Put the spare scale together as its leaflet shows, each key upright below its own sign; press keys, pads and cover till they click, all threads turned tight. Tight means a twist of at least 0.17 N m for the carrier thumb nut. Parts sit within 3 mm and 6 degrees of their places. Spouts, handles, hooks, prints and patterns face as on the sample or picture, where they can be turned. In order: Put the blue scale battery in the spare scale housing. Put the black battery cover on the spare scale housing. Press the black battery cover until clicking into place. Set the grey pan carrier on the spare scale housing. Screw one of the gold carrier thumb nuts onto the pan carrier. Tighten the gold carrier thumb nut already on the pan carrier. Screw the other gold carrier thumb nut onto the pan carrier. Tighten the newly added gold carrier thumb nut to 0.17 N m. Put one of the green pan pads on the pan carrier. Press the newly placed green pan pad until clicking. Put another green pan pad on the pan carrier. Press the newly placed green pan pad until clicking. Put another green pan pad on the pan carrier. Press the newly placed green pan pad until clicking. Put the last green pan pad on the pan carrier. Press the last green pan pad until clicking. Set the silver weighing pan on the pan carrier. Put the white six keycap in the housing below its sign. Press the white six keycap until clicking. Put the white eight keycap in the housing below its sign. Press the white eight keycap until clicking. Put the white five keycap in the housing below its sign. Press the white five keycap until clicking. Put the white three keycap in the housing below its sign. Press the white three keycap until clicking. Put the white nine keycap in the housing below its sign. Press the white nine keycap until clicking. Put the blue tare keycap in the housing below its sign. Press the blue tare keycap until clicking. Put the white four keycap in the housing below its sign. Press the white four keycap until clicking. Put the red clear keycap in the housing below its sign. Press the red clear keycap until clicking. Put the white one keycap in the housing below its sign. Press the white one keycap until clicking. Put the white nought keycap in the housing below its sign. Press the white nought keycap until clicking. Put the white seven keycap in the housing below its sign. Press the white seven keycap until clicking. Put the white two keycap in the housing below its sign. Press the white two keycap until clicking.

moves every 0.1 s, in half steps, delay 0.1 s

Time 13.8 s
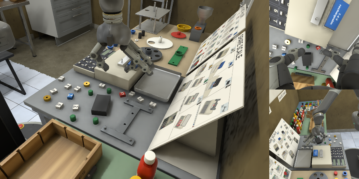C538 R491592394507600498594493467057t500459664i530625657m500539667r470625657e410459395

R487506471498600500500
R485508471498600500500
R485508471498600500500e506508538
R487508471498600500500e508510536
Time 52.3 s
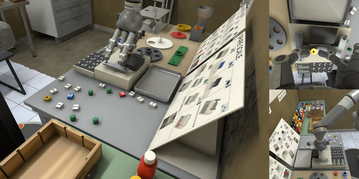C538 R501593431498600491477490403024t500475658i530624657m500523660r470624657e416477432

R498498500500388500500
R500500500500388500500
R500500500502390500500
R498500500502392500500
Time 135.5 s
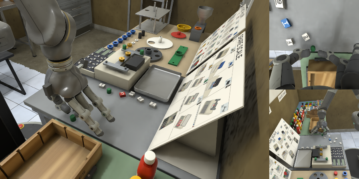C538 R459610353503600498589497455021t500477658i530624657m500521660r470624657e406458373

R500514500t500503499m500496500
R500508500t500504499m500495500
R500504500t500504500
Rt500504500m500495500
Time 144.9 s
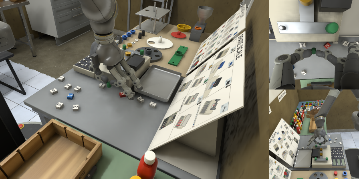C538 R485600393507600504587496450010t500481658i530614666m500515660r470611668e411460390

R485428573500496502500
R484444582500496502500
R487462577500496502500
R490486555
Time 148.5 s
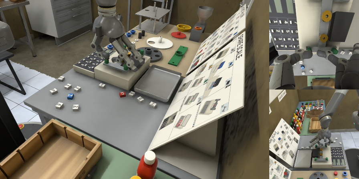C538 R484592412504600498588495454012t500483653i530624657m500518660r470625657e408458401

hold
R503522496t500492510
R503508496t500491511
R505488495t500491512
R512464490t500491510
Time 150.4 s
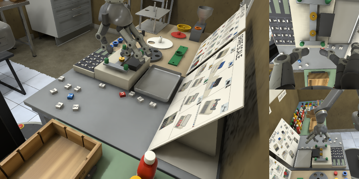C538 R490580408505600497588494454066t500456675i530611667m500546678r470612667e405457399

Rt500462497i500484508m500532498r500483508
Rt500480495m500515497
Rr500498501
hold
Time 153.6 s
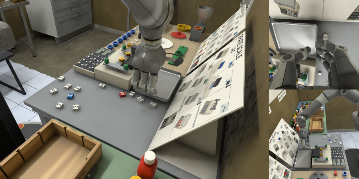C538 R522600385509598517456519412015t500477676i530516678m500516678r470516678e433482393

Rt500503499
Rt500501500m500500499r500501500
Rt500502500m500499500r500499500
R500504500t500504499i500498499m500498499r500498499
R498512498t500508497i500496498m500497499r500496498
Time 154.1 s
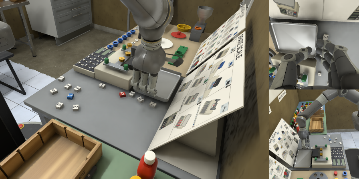C538 R522601385509598517456519412010t500481675i530515678m500515678r470515678e433482393

R498520498t500500501i500501500m500502500r500502500
R498526500m500503501r500503501
R500528500
R500524500
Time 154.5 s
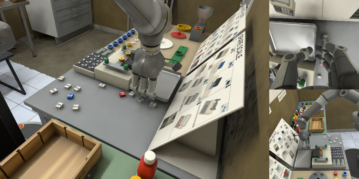C538 R521606385509598517456519412010t500482676i530516678m500516678r470516678e435485392

R500518500t500504500i500496500m500496500r500496500
R500512500t500505500
R500506500t500505500m500495500r500495500
Rt500505500i500496500m500495500r500495500
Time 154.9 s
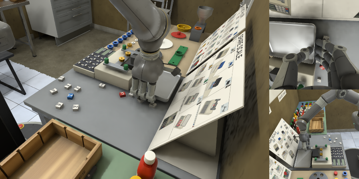C538 R522609385509598517456519412004t500486676i530512678m500513678r470513678e436486392

Rt500505500i500496500m500496500r500495500
Rt500501500i500496500m500495500r500495500
Rt500506497i500498499m500497499r500497499
R500502500t500518491i500492496m500491496r500491496
Rt500530483i500486493m500486493r500486493
Rt500532481i500485493m500484492r500484492
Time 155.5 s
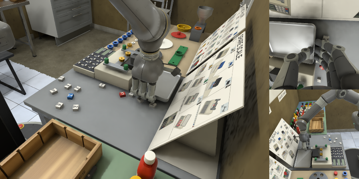C538 R522609385509598517456519412000t500488675i530510677m500510678r470509678e436486392

R500498500i500484493m500483492r500484492
R500486500
R500470500
R500450500
R500434500
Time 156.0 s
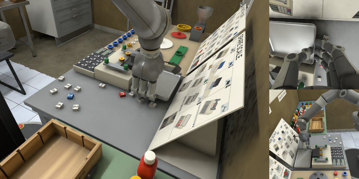C538 R521605385509598517456519412000t500488675i530510677m500509678r470509678e434483393

R500420500
R498414502
R491412505
R478418510
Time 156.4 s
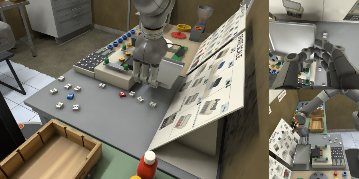C538 R521587385509598516456519412000t500488675i530510677m500509678r470509677e427475394

R456438521
R435464533
R424488538
R422504539
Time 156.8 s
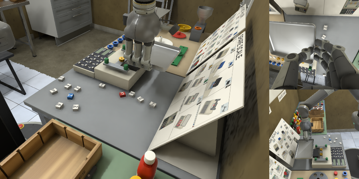C538 R510576390509598517456519412000t500488675i530510677m500509678r470509677e415463397

R422512539
R424512538
R431510535
R440508530
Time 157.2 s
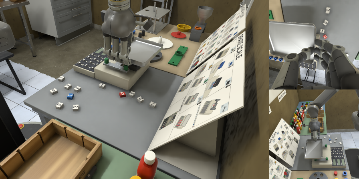C538 R493579399509598516456519412000t500488675i530510677m500509678r470509677e404456399

R454506520
R469504515
R484502507
hold
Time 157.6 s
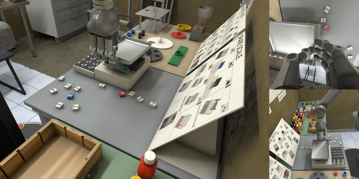C538 R484581403509598516456519412000t500488675i530510677m500509678r470509677e399453400

hold
hold
R500504500507500495500
R500512498512498492500
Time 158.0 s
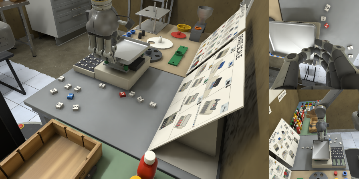C538 R484581403509598517456519412000t500488675i530510677m500509678r470509677e400453399

R499514496
R498514498
R500512502
R500510502
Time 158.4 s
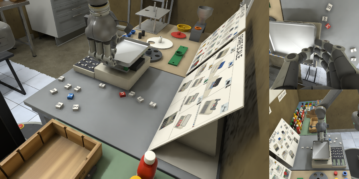C538 R484584403511597521457524413000t500488675i530510677m500509678r470509677e401454398

R498506500
R500504500500500498500t500524488i500488495m500487494r500488495
R500502500t500508496i500496498m500496498r500496498
Rt500499500i500501500m500501500r500501500
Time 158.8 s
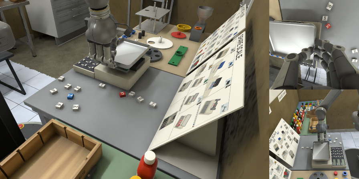C538 R484586403512597521457524413000t500488676i530510677m500509678r470509677e402454398

Rt500498500i500502500m500502500r500502500
Rt500497500i500503500m500503500r500503500
Rt500497499i500504500m500504500r500504500
Rt500493499i500507500m500508500r500508500
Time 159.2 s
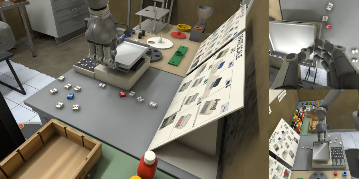C538 R484586403512597521457524413004t500485676i530512678m500512678r470512678e402454398

Rt500494500
hold
Rm500502500
hold
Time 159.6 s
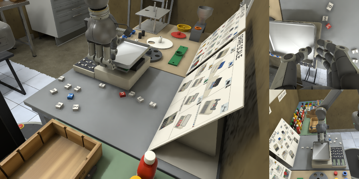C538 R484586403512597521457524413017t500479676i530519678m500519678r470519678e402454398

hold
R498488500
R494474499
R481462495
R469460493
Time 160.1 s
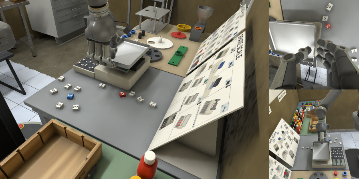C538 R483582403512597521457524413017t500479676i530519678m500519678r470519678e397452397

R467468494
R474478496
R489490496
hold
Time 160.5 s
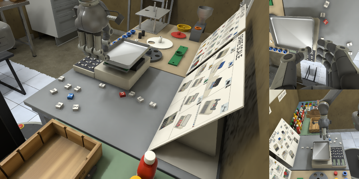C538 R477576402513597521457525413017t500479676i530519678m500519678r470519678e390448396

hold
hold
Ri500501501r500501501
Rt500490504i500516505m500510503r500516505
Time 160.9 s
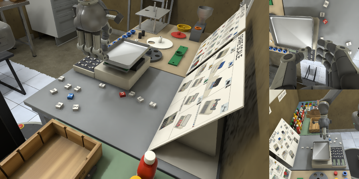C538 R477576401512597521457524413017t500479676i530519678m500519678r470519678e391449396

Rt500470508i500549506m500533507r500549506
Rt500443505i500580494m500556504r500579494
Rt500441499i500585477m500557498r500585477
Rt500452492i500559475m500543493r500560475
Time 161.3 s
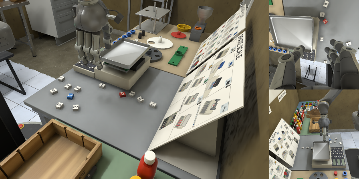C538 R477576401512597521457524413111t500434684i530592678m500568684r470591678e391449396

Rt500474492i500530482m500522494
Rt500487495i500514489r500513490
Ri500506495
R496500501t500501499m500497500
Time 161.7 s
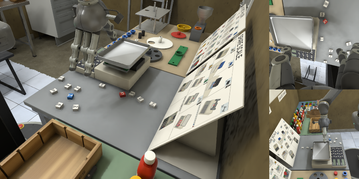C538 R477576401512597521457524413152t500408676i530622659m500590678r470623658e391449396

R483502505498500502500t500511500m500489500
R466504510m500489500r500501499
R452512508493502503500t500510499m500490499
R443522500491502507500t500508499m500490499
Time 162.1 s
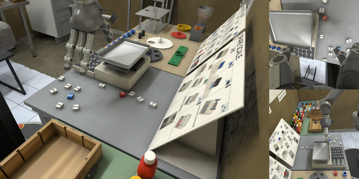C538 R470577403511598518456521413135t500419677i530622659m500578679r470625657e386447396

R443528492489500506500t500507499m500489499
R444530486489500506500t500506500m500488500
R444532482488500508500t500506500m500488500
R447534481488500508500t500507499m500487500
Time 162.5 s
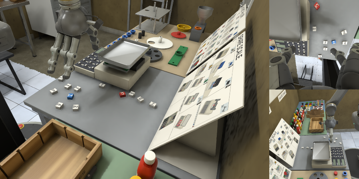C538 R457584400506599510455512411114t500427676i530622659m500564678r470625657e383446397

R449538479486500508500t500508499m500488500
R450540481486500508500t500508499m500488500
R456544484488500508500t500509500m500488496
R464550486489502506500t500509500m500488492
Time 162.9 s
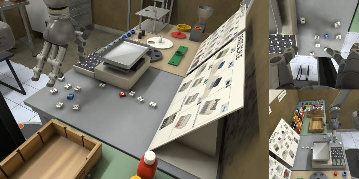C538 R446593395501600501455501411091t500435676i530622659m500549677r470625657e385447399

R475550490491502505500t500510500m500487486
R487546496495500503500t500510500m500487486
R494530499t500510500m500489490
R498516500t500511496m500490495
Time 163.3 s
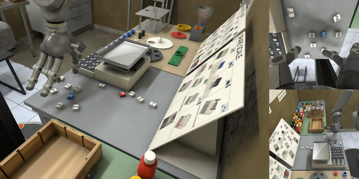C538 R443603394498600497455496411063t500446676i530622659m500533662r470625657e392450402

R500508500t500512490m500491498
R500508500t500512486m500494500
R502508500t500513485m500495500
R500508500t500511490
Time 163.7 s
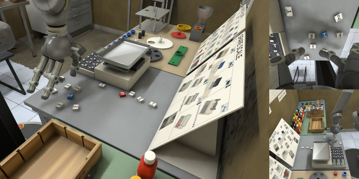C538 R443605394498600497455496411039t500462663i530622659m500524660r470625657e394451403

R500508500t500508495
R500508500t500506499
R500508500t500505501
R500508500t500506501
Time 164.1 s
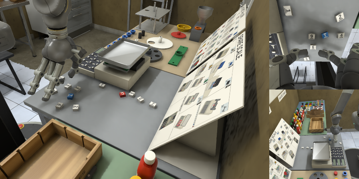C538 R443607394498600497455496411029t500470658i530622659m500523660r470625657e396452403

Rt500505499i500501499m500496498r500498501
Rt500503500i500502498m500500501r500499500
R498500498t500502499i500501499m500495498r500499501
Rt500501501i500504496m500502501r500502499
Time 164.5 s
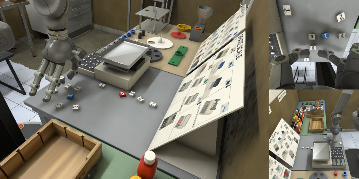C538 R443607394498600497455496411023t500475658i530621660m500521660r470623657e396452403

R500500500t500501500
hold
R500504500
R500512500
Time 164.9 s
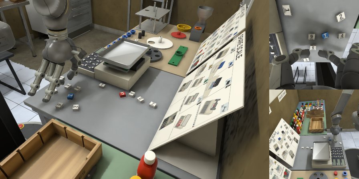C538 R443608394498600497455497411024t500475658i530622660m500522660r470625657e397452403

R502518500
R500520500
R500520500
R500516500
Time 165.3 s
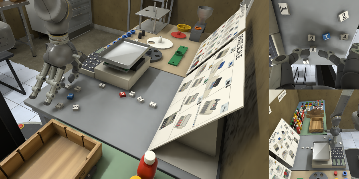C538 R443612394498600497455496411024t500475658i530622660m500522660r470625657e401454404

R500510500t500505500i500503497m500495500
R500506500
Rm500495500
Rt500504500m500495500
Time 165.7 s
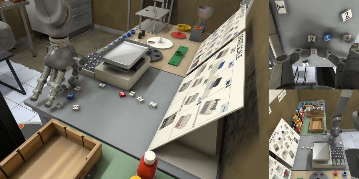C538 R443614394498600497455496411015t500479658i530621660m500518660r470625657e402455404

Rm500495500
Rt500500499i500503498m500498499r500499501
Ri500500499m500498498r500496503
Ri500499501r500495504
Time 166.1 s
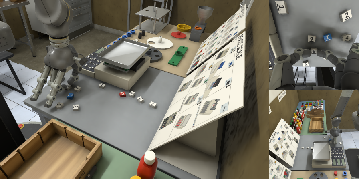C538 R443614394498600497455497411015t500479658i530622660m500517660r470624658e402455404

Rt500502499i500495504m500497499r500496504
R501492504i500493505r500493505
R504476511i500496503
R513462529i500496502
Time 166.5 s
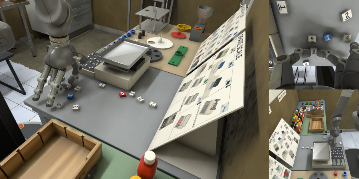C538 R443611395498600497455497411014t500479658i530615664m500517660r470616664e400454404

R525456555i500498502r500498502
R537456581
R546458597
R546468599
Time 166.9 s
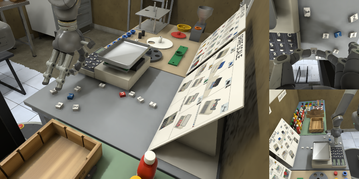C538 R451602411498600497454496411014t500479658i530614666m500517660r470614666e394452411

R544482595i500501499
R537496578
R527508555
R517510531i500499500r500501499
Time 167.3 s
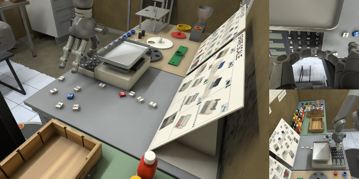C538 R459600429498600496455496411014t500479658i530614665m500517660r470614666e397456419

hold
hold
R498500498r500499501
hold
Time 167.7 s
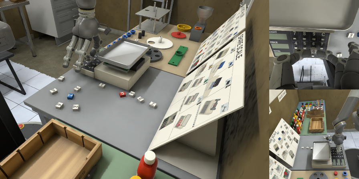C538 R460601430498600497454496411014t500479658i530613666m500517660r470614665e398457420

R500500500
R500500500r500501499
R500504500
R502510500500502500500
R502512500r500499500
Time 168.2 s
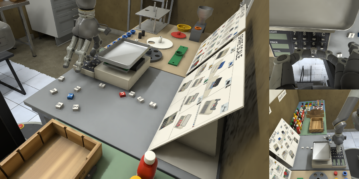C538 R460601430498600497454497411014t500479658i530613666m500517660r470614665e398457420

R500512500
R500508500t500501500m500499500r500499500
R500504500t500499500m500501500r500501500
R500502500t500497500m500502500
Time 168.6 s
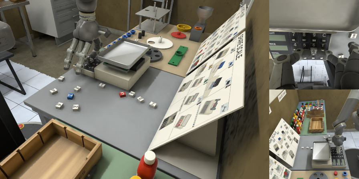C538 R460604430498600497454496411014t500479658i530613666m500517661r470613666e400458421

Rm500503500r500501500
Rt500498500i500505497m500503500r500504497
Ri500508494r500507494
R498498500i500509493r500508493
